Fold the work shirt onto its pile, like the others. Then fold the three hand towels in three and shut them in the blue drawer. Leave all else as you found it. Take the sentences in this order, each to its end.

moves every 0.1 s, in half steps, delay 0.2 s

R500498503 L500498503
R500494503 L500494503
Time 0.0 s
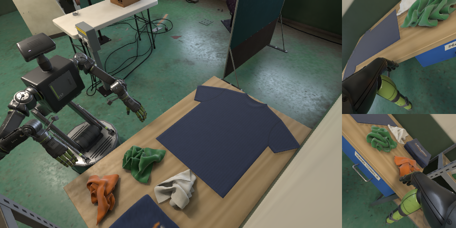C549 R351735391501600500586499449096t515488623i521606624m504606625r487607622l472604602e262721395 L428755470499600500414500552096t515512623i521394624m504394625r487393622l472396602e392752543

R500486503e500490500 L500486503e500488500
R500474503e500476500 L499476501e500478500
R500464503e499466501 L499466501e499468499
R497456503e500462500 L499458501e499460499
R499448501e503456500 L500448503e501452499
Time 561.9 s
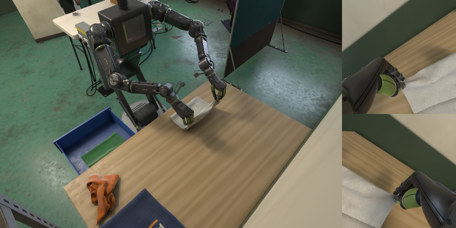C549 R515728438525596491566476429000t515537625i522551626m503549624r487547622l473549609e413691484 L558728477508596474434524571000t517465624i522449626m502451625r488453622l472451610e531670583

L504492496
R500494500
hold
hold
hold
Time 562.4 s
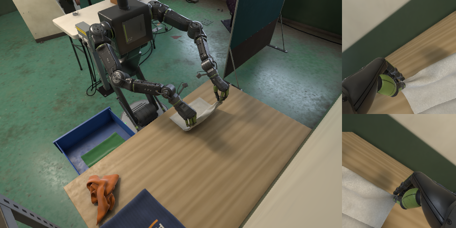C549 R518727434525596491566476429000t515537625i522551626m503549624r487547622l473549609e417688485 L561727474508596474434525571000t517465624i522449626m502451625r488453622l472451610e529670580

hold
R497498503
L496498504
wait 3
R495498506 L493498507
R489498512 L489498512e504494507
R484498518499502499500 L484498518
R481496520 L481496520499500499500
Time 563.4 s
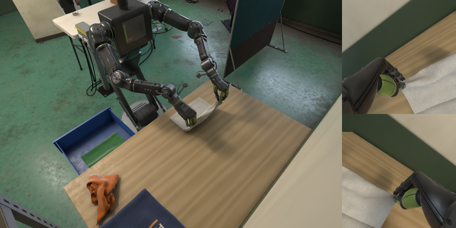C549 R518727435525596490566476429000t515537625i522551626m503549624r487547622l473549609e417688485 L561727475508596474434525571000t517465624i522449626m502451625r488453622l472451610e529670580

R478496523497502497500 L480496525499500499500
R478498526 L478496523497502497500
R475498526497500497500 L478496526
R478496526496500496500 L478498526497500497500
R477496525 L477498525496500496500
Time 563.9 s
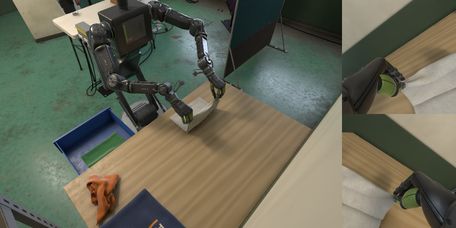C549 R513727440527596488565473429000t515537625i522551626m503549624r487547622l473549609e410694484 L556727480509596472435527571000t517465624i522449626m502451625r488453622l472451610e533670587

R477498525497500497500e474510498 L477498525496502496500
R477498525496502496500 L478498526496502496500
R477502528494502495500 L477502525496500496500
R478502526494500495500 L478504523496500496500
R477504525496500496500 L478504523496502496500e503508520
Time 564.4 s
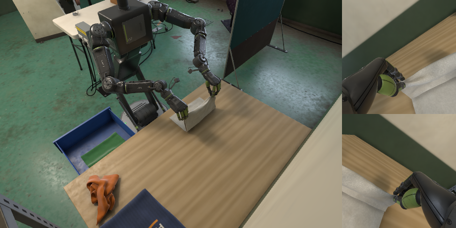C549 R507727447530594485563469429000t515537625i522551626m503549624r487547622l473549609e401698484 L551727486512594469437532571000t517464624i523449626m502451625r488453622l472451610e535672595

R478506523496502496500 L480506522494502495500e503508520
R478510523494502495500 L480508522494502495500
R478512523493500493500 L481512523494500495500
R478514523491500495500 L481514523493500493500
R481516523493500496500 L480516522493502493500
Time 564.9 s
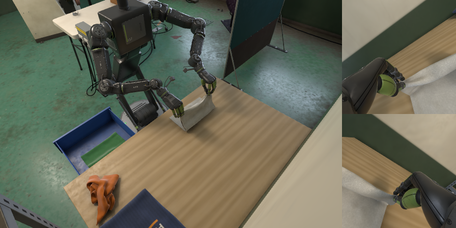C549 R502729453534592480561462430000t515537625i522551626m503549624r487547622l473549609e394704487 L546729492516592464439538569000t517464624i523449626m502451626r488453622l472451610e536675601

R481516523494500495500 L481516520493502496500
R481518520493502493500 L482518519493500496500
R481520520493502493500 L482520519493500493500
R484520520493500493500 L482520519493502493500
R482520519493500493500 L484520518493502493500
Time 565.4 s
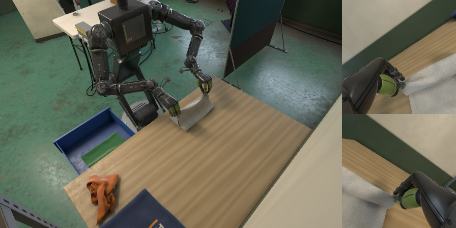C549 R497733458539588473558454433000t515537625i522551626m503549625r487547622l473549609e387710492 L541733497520589458441545567000t517464624i523448626m502451626r488453622l472451610e535682607

R482522519493500493500 L484522518493500493500t502467484
R484522518493502493500e481514520 L485522516493500493500e490520510
R485524516493502493500 L486522517493500493500e490520510
R485524516493500493500 L486524517491500492500e488524510
R484526518491500495500 L485526516491502492500
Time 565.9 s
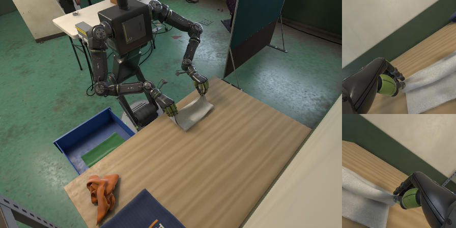C549 R493739463544584467555446436000t515538625i522551626m503549625r487547622l473549609e381715498 L537739502525584452445553564000t517464624i523448626m502451626r488453622l472451610e533688612

R485524516490500493500 L485524513490502493500
R485526516491500492500 L485524513491500495500
R486524515491502492500 L486524515491500492500
R485526513491502492500 L486526515491500492500
R485526513490502490500 L485526513491500492500
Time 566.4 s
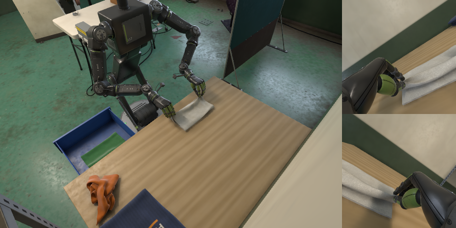C549 R490746467549578461551438440000t515538625i522552626m503549625r487547622l473549609e376720506 L534746505530578446449562560000t517463624i523448626m502451626r488453622l472451610e529695615

R486524515490500490500 L488524513490500490500
R486520515491500492500 L488520513491502492500
R488514513493500493500 L488514513491502495500
R489508512494500495500 L488508510493500496500
hold
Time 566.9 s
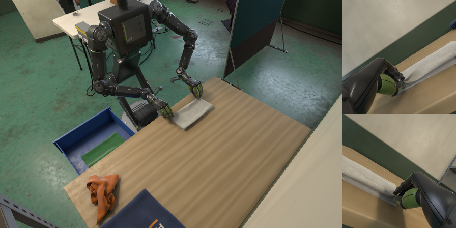C549 R486753470554571454545430445000t515538625i522552626m503550625r487547622l473549609e373724515 L531753509536571439454570555000t517463624i523448626m502451626r488453622l472451610e525702617

L497502503
hold
R499500501
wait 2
R496498504497500500500 L495500506499500499500
R492498509496500499500 L490502510e500500500
R486500515497498497500 L485502516499500499500
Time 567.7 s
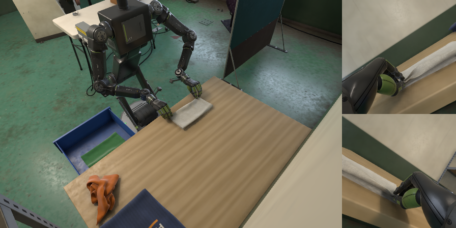C549 R485754472556568453544427447000t515538625i522552626m503550625r487547622l473549609e372725517 L530754510537568437456573552000t517463624i523448626m502451626r488453622l472451610e523703617

R484500518496498496500 L484502518497498497500
R481500518496500496500 L478502521497498494500
R481500518496500496500 L477502522496500496500
R482500519494498495500 L478502523496500496500
R481500520494498495500 L480502522496498496500
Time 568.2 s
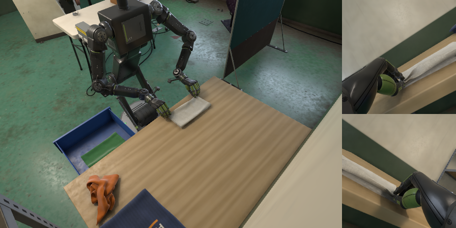C549 R482754475558565450542424450000t515538625i522552626m503550625r487547622l473549609e369725519 L527754513540565435458576550000t517462624i523447626m502450626r488453622l472451610e522704619

R481500520496498496500 L480504522496498496500
R481500520496498496500 L478502523496498496500
R482500519496498496500 L478502523497498497500
R482500519496500496500 L478504523497498497500e496504507
R481500520496500496500 L480502522496500496500
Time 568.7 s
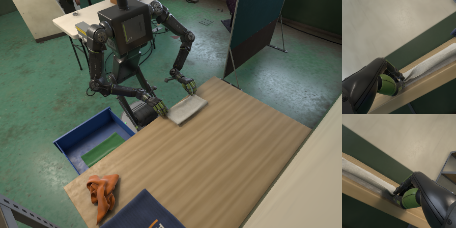C549 R477755480561560448540421454000t515538625i522552626m503550625r487547622l473549609e364725520 L522754519543560433460580546000t517462624i523447626m502450626r488453622l472451610e520707622

R481500520496498496500 L480502522496500496500
R481500520 L478504523
R481500520497500497500 L478504523497498497500
R482500519496500496500 L482502522
R484500518496498496500 L484502520497500497500
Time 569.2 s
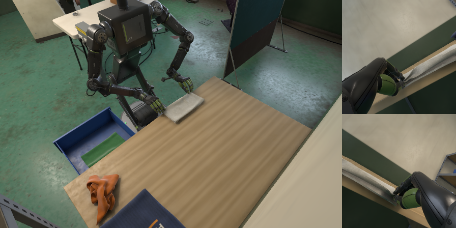C549 R473755485563557447538418457000t515538625i522552626m503550625r487547622l473549609e360724522 L516755524545557431462582543000t517462624i523447626m502450626r488453622l472451610e518708625

R486500515 L486500515
R490498510499500499500 L490500510499498499500
L495498506
hold
hold
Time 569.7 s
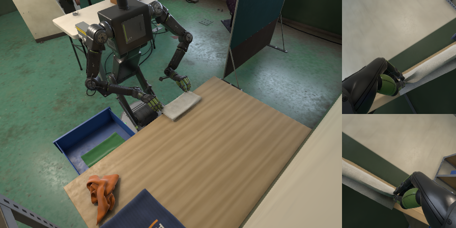C549 R469755490565554446536416460000t515538624i522552626m503550625r487547622l473549609e357724523 L512755529547554430463584540000t517462624i523447626m502451626r488453622l472451610e517710627

hold
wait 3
L499498499
hold
L500498500
hold
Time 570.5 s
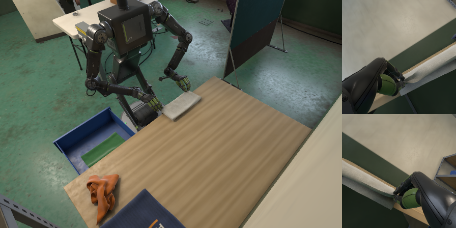C549 R469755490565553446536416460000t515538624i522552626m503550625r487547622l473549609e357724523 L512755529547554430463584540000t517462624i523447626m502451626r488453622l472451610e516710627

hold
R497500500t504534483i497478490 L499498501500500497500t502470485i496523489r500499500
R497500500499498499500t502520491i498491496m501503499r499510502l497509502 L497498503498500496500t500483493i497510496m502500498r499491501l497492502
R499500501497498497500t500490500i500515501m500522501r499524503l496525503 L497498503497500497500t498511501i499483502m501480501r497474502l497475503
R499498501496500496500t500470500i500531500m501533501r500535501l498534501 L497500503497500497500t498529501i499470500m501469501r499465501l501465500
R500498503496500496500t501465500i500534498m501529500r501530499l501526499 L497500503496500496500t498534501i500470499m501469500r500474499l502473498
R499500504496500496500t500474500i499523498m501515500r502517498l502515498 L497500503496500496500t499524500i500483498m502483499r502487498
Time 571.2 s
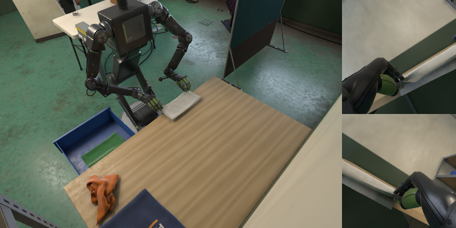C549 R469755489566552446536415461001t514539624i521555627m504556625r486557623l470559611e357723523 L512755529548552430465585539003t517462624i521444627m502445626r486443623l469441612e516710627

R499500504496500496500t500490499m500508499r501508498l503509498 L497500503496500496500t500509499i500491498m501490498r502491498l502492498
R499500504494498495500i500502500 L497500503494500495500r501494499
R499500504494498495500 L494500503494500495500
R497502503494498495500m500501500 L494502503494500495500m500499500
R499502504494498495500 L496502502493502496500
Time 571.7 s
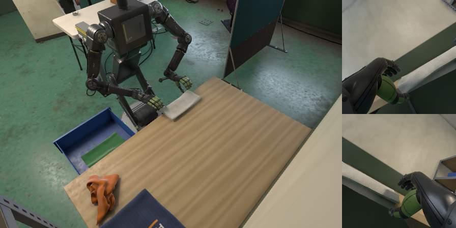C549 R469755490568547444532412465066t515506624i521588625m504586625r488587622l472588609e358724522 L512755529550547428468588536065t515494624i521414625m504414625r488413621l472411609e515712626

R499504504494500495500 L496504502493502496500
R500504506494498495500 L494504503494500495500
R500504508494498495500 L493504502494500495500
R500504508496498493500t500501500 L494504500494500495500
R502506507496498493500 L494506500494502495500
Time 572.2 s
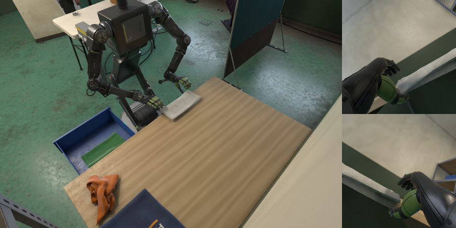C549 R469756491571541442528409470067t515506624i521588625m504587625r488588622l473588609e360724522 L511756530551541425473591531066t515494624i521413625m504413625r488412621l473410609e512714625

R502508504494498495500 L493506502494502495500
R500506506494500495500 L493506502493500496500
R502504504494500495500 L496506502493500496500
R502506504496498496500 L496506499496502496500
R503508503497498497500 L499506499496502496500
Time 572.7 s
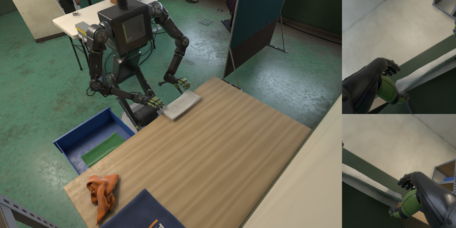C549 R469758492574533441523406475066t515506624i521588625m504587625r488588622l473588609e364725522 L509758530553534422477594525066t515494624i521413625m504413625r488412621l473410609e509716623

R501506501497500497500 L500506497496500496500
R504504498496500496500 L501506496
R506504497 L505504494497500497500
R507504493497500497500 L508504491
R510504490 L510502490499500499500
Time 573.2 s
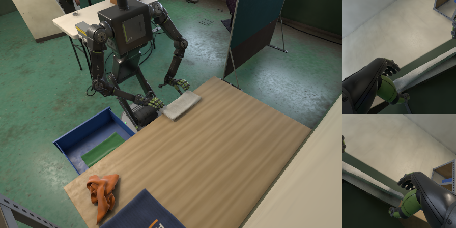C549 R470760493575529441520404479066t515506624i521588625m504587625r488588622l473588609e367726522 L509760529553529420481596522066t515494624i521413625m504413625r488412621l473410609e507718620

R511502488 L510500490
R511500488499500499500 L511500488499500499500
R511498488 L512500487e501498482
R511498488 L511498488e504496484
R511498488 L510498490
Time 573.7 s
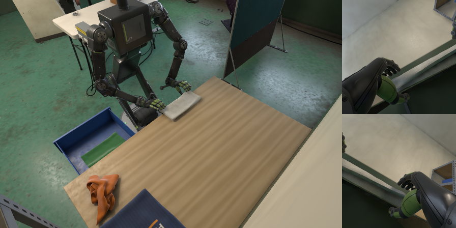C549 R473761490576526441519404481066t515506624i521588625m504587625r488588622l473588609e372727522 L512761526553527420482596520066t515494624i521413625m504413625r488412621l473410609e506718617

R508498491 L508498491
R505496494 L505498494
R503496497 L503498497
hold
hold
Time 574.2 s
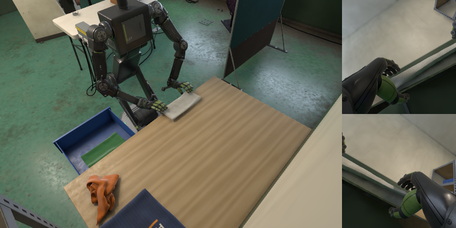C549 R476761487576526440518404481066t515506624i521588625m504587625r488588622l473588609e375727520 L515761523553526420482596520066t515494624i521413625m504413625r488412621l473410609e506718614

hold
R499498501501502499500t500506500i500495500m500495500r500495500l500498500 L499496501500498500500t500494500i500506500m500505500r500505500l500504500
R501498501 L499494501
Rt500506500i500495500m500495500r500495500 Lm500505500r500505500l500504500
R499496501t500505500i500495500m500495500r500495500 Lt500495500i500505500m500505500r500505500l499504500
Rt500505500i500495500m500495500r500495500 L499496501t500496500i500505500m500505500r500505500l500505500
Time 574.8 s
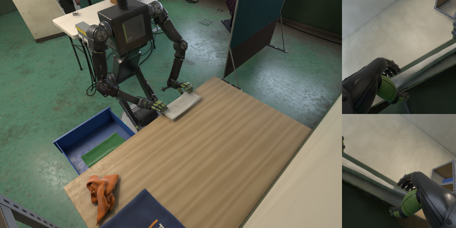C549 R476761487576526440518404480058t515510624i521584625m504584625r488584622l474584610e375727521 L515760522554526420482596520058t515490624i521417625m504416625r488416621l473414609e507718614

R496496502i500495500m500495500r500495500l499506498 L497496503t500496500i500505500m500505500r500505500
Rt500504500i500495500m500495500r500495500l499508498 L497496503t500496500i500505500m500505500r500505500l500504500
R499494501t500503500i500495500m500495500r500495500 L497496503t500496500i500505500m500505500r500505500l500504500
R499494501t500504500i500495500m500495500r500495500 L497494503t500496500i500505500m500505500r500505500l500505500
R497496503i500495500m500495500r500495500 Lt500496500i500505500m500505500r500505500l500504500
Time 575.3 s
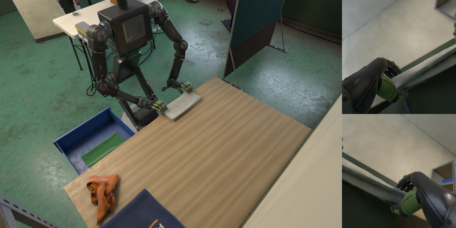C549 R476760487576526440518404480045t515517624i521577625m504577625r488577622l473585610e375727521 L515760523554526420482596520046t515484624i521424625m504423625r488423621l473420609e507718615

R497496503t500503500i500495500m500495500r500495500 L499496501t500496500i500505500m500505500r500505500l500505500
R497494503t500503500i500495500m500495500r500495500 L499494501t500496500i500505500m500505500r500505500l500505500
Rt500503500i500495500m500495500r500495500 L497494503t500496500i500505500m500505500r500505500l500505500
R497496503t500503500i500495500m500495500r500495500 Lt499496500i500505500m500505500r500505500l500505500
R497496503t500503500i500495500m500495500r500495500 L496496502t499496500i500505500m500505500r500505500l500505500
